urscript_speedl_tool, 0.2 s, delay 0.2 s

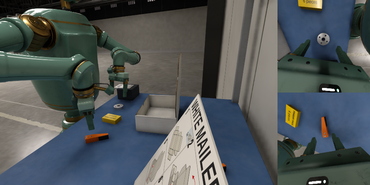R -199 284 525, -6 98 21, 26 22 -94, 52. L -135 289 841, -11 98 -14, -80 -1 60, 88. Base. Camera 377, -2 33 94, 100 6 0

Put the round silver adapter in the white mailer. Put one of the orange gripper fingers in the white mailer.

speedl(in_tool([0.002, 0.013, 0.135, 0.00, 0.01, 0.04]), a=5) # right
rq_move(135) # right
speedl(in_tool([-0.011, 0.001, 0.130, 0.00, 0.00, 0.00]), a=5) # left
rq_move(52) # left
set_base([0.000, 0.000, 0.00])
